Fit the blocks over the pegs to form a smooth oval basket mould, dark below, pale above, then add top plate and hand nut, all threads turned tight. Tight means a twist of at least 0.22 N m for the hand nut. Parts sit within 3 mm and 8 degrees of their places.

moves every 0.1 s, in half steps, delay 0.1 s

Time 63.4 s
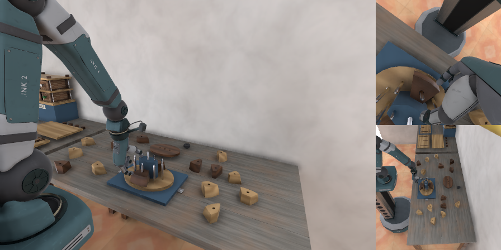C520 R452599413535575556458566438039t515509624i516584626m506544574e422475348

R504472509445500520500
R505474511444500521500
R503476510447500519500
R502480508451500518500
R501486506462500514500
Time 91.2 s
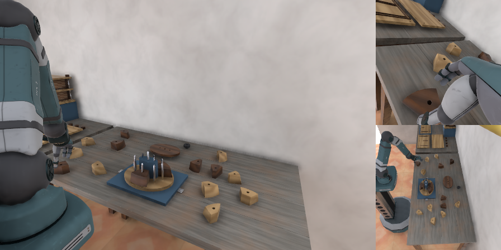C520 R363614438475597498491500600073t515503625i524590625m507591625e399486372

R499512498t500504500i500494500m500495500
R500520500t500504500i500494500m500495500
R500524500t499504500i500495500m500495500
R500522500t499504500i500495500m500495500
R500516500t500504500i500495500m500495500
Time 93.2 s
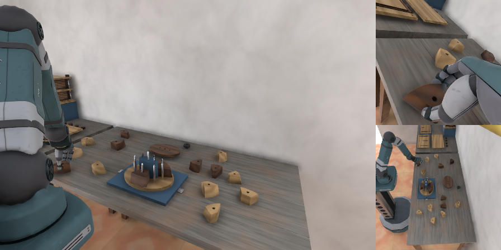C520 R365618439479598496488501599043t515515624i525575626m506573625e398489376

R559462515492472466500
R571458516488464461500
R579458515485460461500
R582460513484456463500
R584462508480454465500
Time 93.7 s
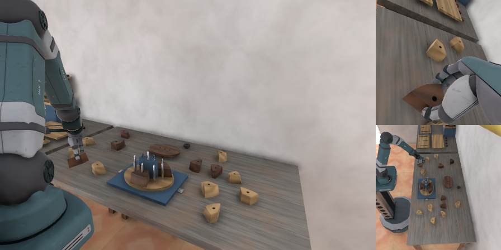C520 R383608442514598486461519590043t515515624i525575626m506573625e405484370

R585464505478452469500
R585468500478450473500
R585472496475450477500
R585474491475448481500
R586474489472446485500
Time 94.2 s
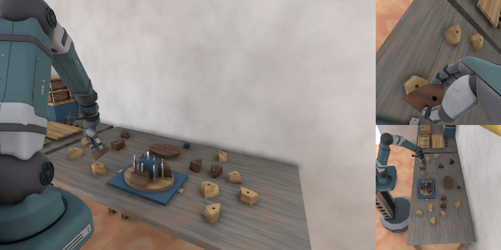C520 R406599442546587481435547559043t515515624i525575626m506573625e411483370

R586474484472446489500
R586474480471448494500
R585472474470448499500
R582472473470446503500
R581472469470446508500
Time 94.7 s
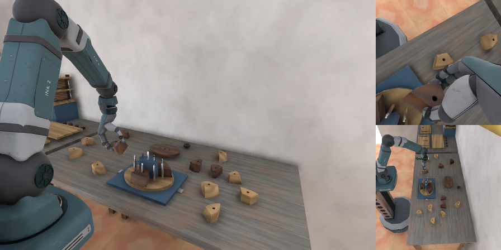C520 R429591437559579487421561508043t515515624i525575626m506573625e417483371

R578472464471450514500
R574470461471450519500
R573470457474452524500
R570472456477454529500
R567478456478456533500t503516498i498488498
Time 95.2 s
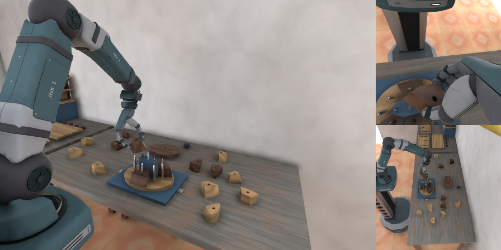C520 R450583426550587493421542456043t515516624i525575626m506573625e426484371

R566488454481458538500
R561500452485462541500
R552514456488470539500
R540528463492476533500
R526536476496484524500
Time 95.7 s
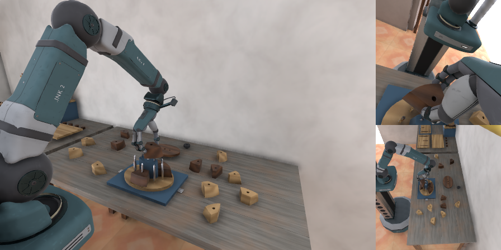C520 R467583414519598493432508427043t516515624i525575626m506573625e436486372

R515536486498490514500
R504528494499496507500
R499518498
R498508501t501517498m500495499
hold
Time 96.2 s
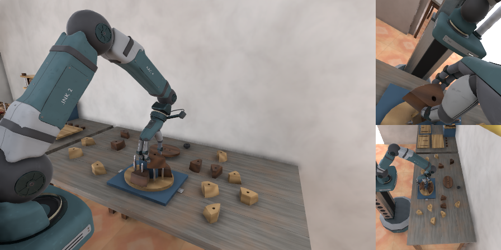C520 R469590411509599493437500422043t516515624i525575626m506572625e442490375

R498500501
hold
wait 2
R500502500
R499504503497502499500
R497508504495504498500
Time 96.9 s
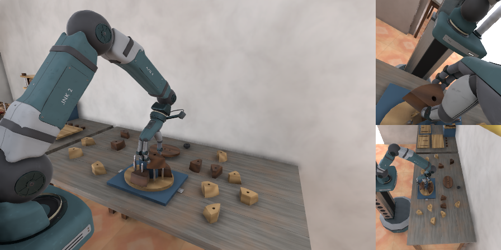C520 R469591411509599493437500422043t515515625i525575626m506573625e442490375

R497510504
R498510501497502499500
R500510500
R500512500498500501500
R500512500
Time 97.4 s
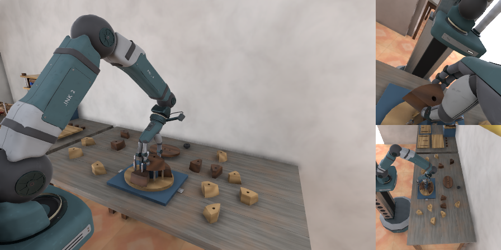C520 R469593411510599489435498424043t515515625i525575626m506573625e443492378

R501510502
R500510500
R500512500
R500512500
R500510500
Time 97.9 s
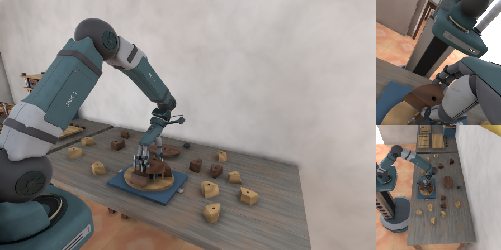C520 R469596412510599489435498424043t515515625i525575626m506573625e444493379

R500510500
R500512500
R500512500
R500510500
R500510500
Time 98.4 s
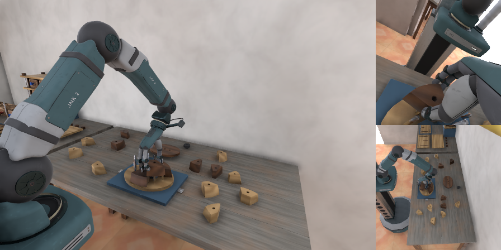C520 R469600412510599489435498424043t515515625i525575626m506573625e444495381

R500512500
R500512500
R500512500
R500512500499502498500
R498512501
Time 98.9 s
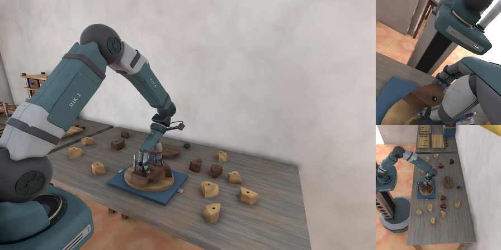C520 R468603412510599489435498424043t515515625i525575626m506573625e445496382

R498510501498504496500
R498510501498504496500
R498510501496504497500
R498510501496504497500
R498510501498504496500
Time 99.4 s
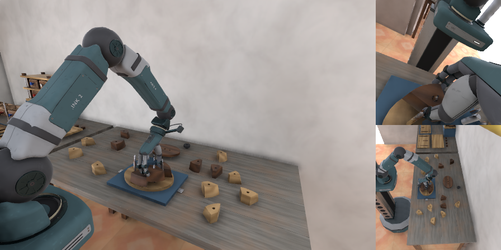C520 R468606412512598486433498426043t515515625i525575626m506573625e445498384

R498508501
hold
hold
R500500500
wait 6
R498498501
hold
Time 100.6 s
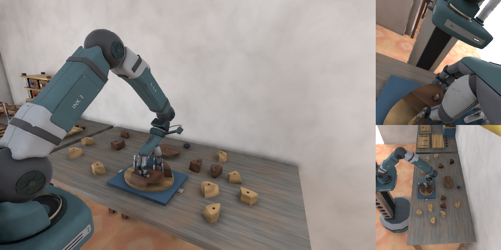C520 R468607412513598485432498427043t515515625i525575626m506573625e446498384

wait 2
Rt500509499i498494499m500498500
Rt499500500i499500500m500501500
Rt500498500i500502500m500502500
Rt500496500i500504500m500505500
hold
Ri500503500m500504500
Rt500501500m500503500
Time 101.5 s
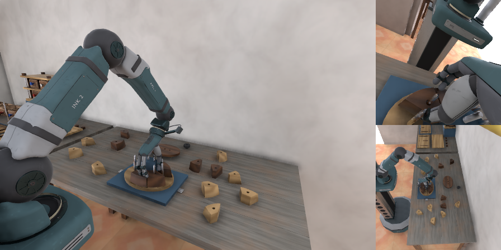C520 R468607412513598485432498427052t515511625i524579626m506577626e445498384

Rt500503500
Ri499500500
hold
R502496499
R502490499i500499500
R500478500
R500460500
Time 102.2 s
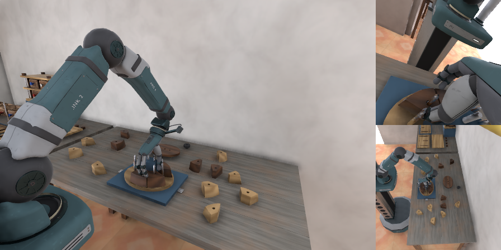C520 R468606412513598485432498427051t515514625i524580626m506580626e445498384

R500446500498500501500
R500440500
R500446500
R500460500
R500476500
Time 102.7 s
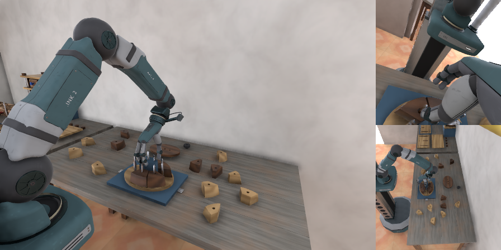C520 R468593412513598485432498427051t515514625i524579626m506580626e442493379

hold
hold
hold
B504500500
B516500500
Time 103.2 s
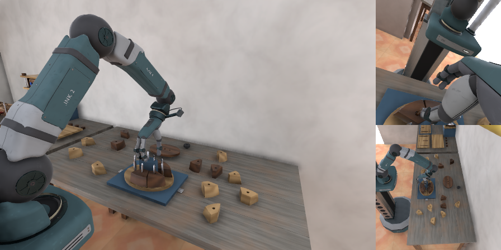C520 R468589412513598485432498427051t515514625i524579626m506580626e442492378

B530500500
B536500500
R502502504 B530500500
B515500500
hold
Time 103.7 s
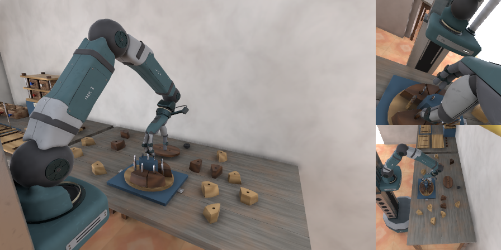C520 R473590425513598484432497427051t515514625i524579626m506580626e447492390

hold
hold
hold
hold
hold
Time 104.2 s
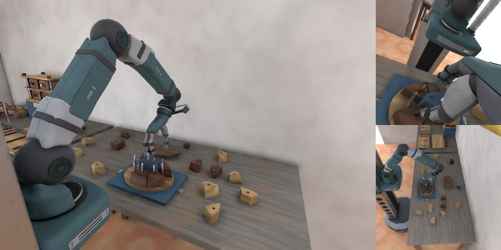C520 R473590425513598485432498427051t515514625i524579626m506580626e447492391

R500494504501502497500t500490500i500511500m500511500
R499486512501506493500t500489500i500512500
R496482524501512484500
R494482538504518476500
R493488555506528468500
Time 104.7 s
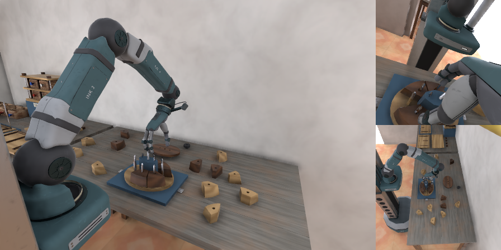C520 R473587428518597484428502430071t515504625i524590626m506590626e446491391

R493494566508534462500m500501500
R489504572510540462500
R488514575513544462500
R486518576516546465500
R484518575518546469500
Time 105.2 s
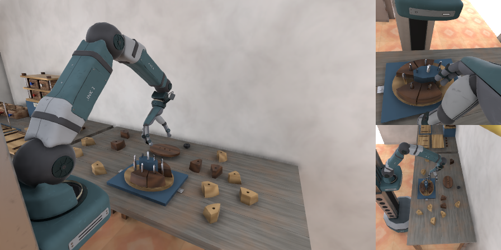C520 R471586445544588481416533458073t515503625i524591626m506591626e442494396

R482518576520548472500
R479518575519548475500
R477518576521550479500
R477516576524552481500
R475516575525552483500
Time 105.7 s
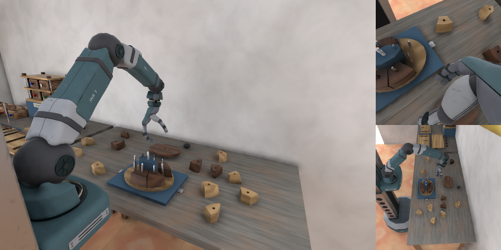C520 R465591466554579472418558504073t515503625i524591626m506591626e439499404

R472516574525552488500
R467516574525552492500
R467516572526552494500
R464516571528552497500
R461516570527552500500
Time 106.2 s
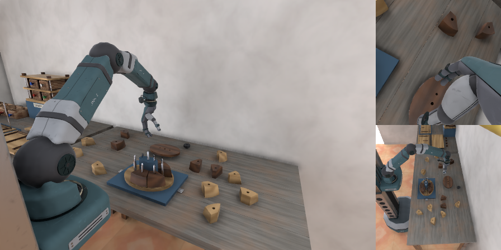C520 R457595485547581464439559553073t515503625i524591626m506591626e435505410

R457514570529554504500
R455514567528552506500
R454514565529550510500
R450516565529550513500
R447514564529550517500
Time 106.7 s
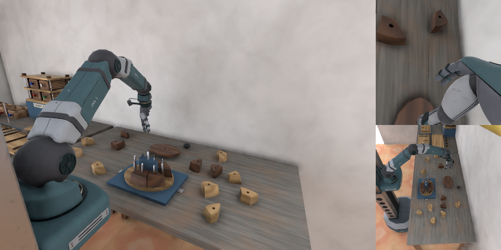C520 R444599504526591467472540588073t515503625i524591626m506591626e431510414

R443514561529548519500
R442516560529548523500
R442516558529546526500
R439518557529544528500
R435516554528542531500
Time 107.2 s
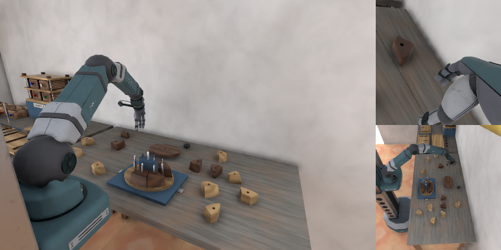C520 R428604521496599486510514598073t515503625i524591626m506591626e426514418

R433518553528540535500
R432520552528538538500
R434522546525534537500
R437522540522530536500
R451522531517522530500
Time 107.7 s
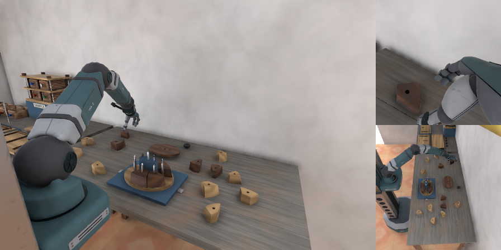C520 R409608536466592517543500590073t515503625i524591626m506591626e420521421

R464522522513516522500
R479518512507508514500
R489514505503504505500
R496506502
hold
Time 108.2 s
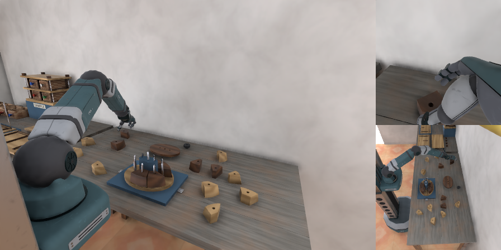C520 R400613542453583530554500584073t515503625i524591626m506591626e417527424

hold
R499506498t500503500i500497500m500495500
R499514498
R500522500500500500500t500503500m500495500
R500526500t500503500i500497500m500495500
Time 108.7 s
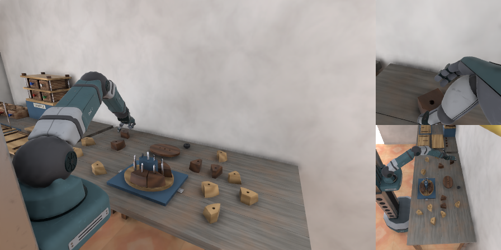C520 R400615542453583530554500584068t515505625i524589626m506587626e417528424

R502524499t500503500m500495500
R502518499t500503500i500497500m500495500
Rt500503500i500497500m500495500
R500502500t500503500i500497500m500495500
Rt500503500i500497500m500494500
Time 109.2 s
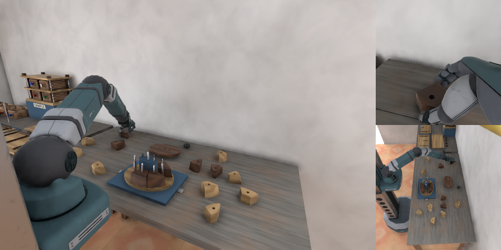C520 R400620542453583530554500584059t515509625i524585626m506580626e417531426

Rt500504500i500496500m500494500
Rt500504500m500494500
Rt500499500i500496500m500499500
Ri500495500
Ri500495499
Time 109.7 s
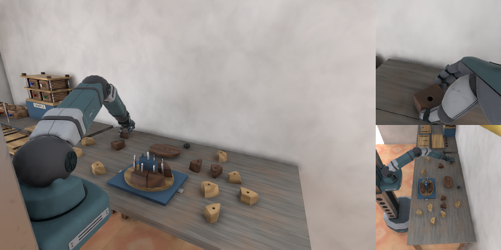C520 R400620542453583530554500584052t515510625i524579626m506575626e417531426

Ri500494500
Rt500503499i500499499m500498499
Rt500507500i500498500m500496499
hold
Rt500507500i500498500m500496499
hold
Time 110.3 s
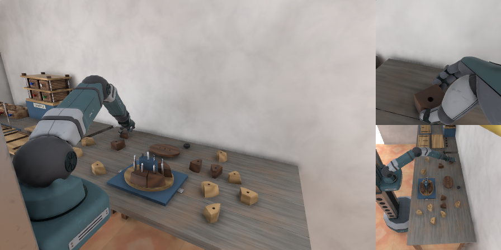C520 R400620542453583530554500584049t515511625i524576625m506574626e417531426

hold
hold
R500500500498496496500
R498500501496492491500
R496500502493488486500
R497500504488482481500
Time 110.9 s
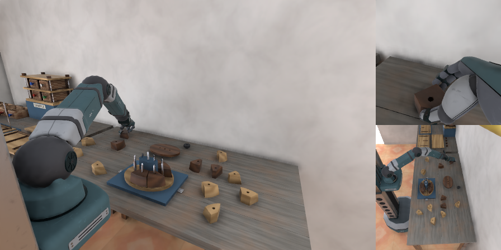C520 R400620542456585527551499586048t516511625i524575625m506574626e416532426

R497500504489478478500
R497500504488476477500
R495498503490474476500
R495498503493474477500
R495498503494474479500
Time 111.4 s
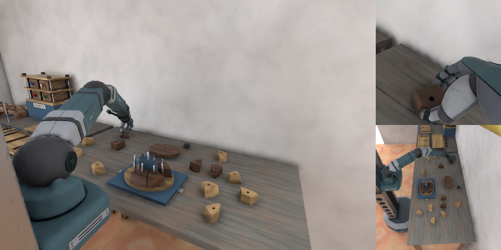C520 R400620542471595510531499595047t516512625i524575625m506574625e416536427

R497498504494472479500
R496500502496472478500
R496500502498472479500
R496500500498470479500
R496500500498470479500t500506500i499497500m500495500
